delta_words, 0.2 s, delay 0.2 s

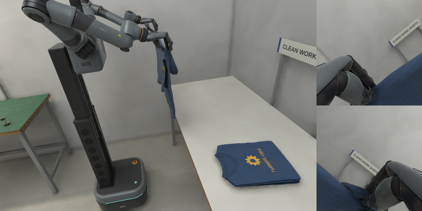R 23 254 981, 45 89 10, 87 -46 17, 0, tips 15 36 124, 24 49 124, 6 49 125, -13 46 120. L -52 249 1569, 46 89 3, -89 46 -4, 1, tips 16 -36 124, 24 -52 125, 6 -54 126, -13 -48 121. Base. Camera 1655, -5 51 86, 99 11 0

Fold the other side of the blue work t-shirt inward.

R right 1 down 19 tipaway 0t503522492i499489496m500493496r500500500 L down 19 away 1 tipaway 0 close 1t503479492i499512495m500507497r499499500 B500500500
